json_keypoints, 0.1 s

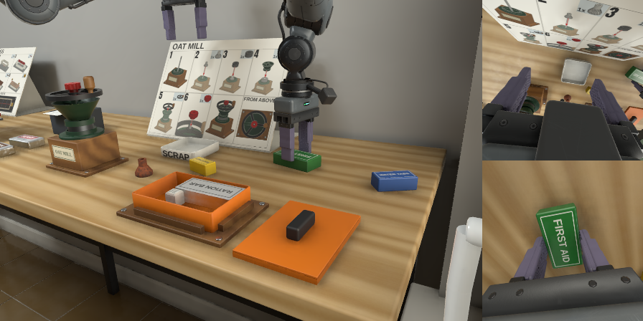R 491 -362 32, -1 0 -100, -97 24 1, 51. L 568 -13 285, 0 0 -100, 0 -100 0, 94. Base. Camera -223 -679 285, 79 51 -33, 53 -85 -5
{"right": {"points": [491.2, -362.1, 151.6, 524.8, -370.6, 31.4, 456.3, -353.7, 31.8]}, "left": {"points": [568.2, -13.3, 405.0, 568.2, -70.3, 285.0, 568.2, 43.7, 285.0]}, "base": [0.0, 0.0, 0.000]}

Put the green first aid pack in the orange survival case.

{"right": {"points": [490.8, -361.5, 158.1, 521.8, -369.4, 37.9, 458.9, -353.9, 38.2]}, "base": [-0.2, 0.0, 0.000]}
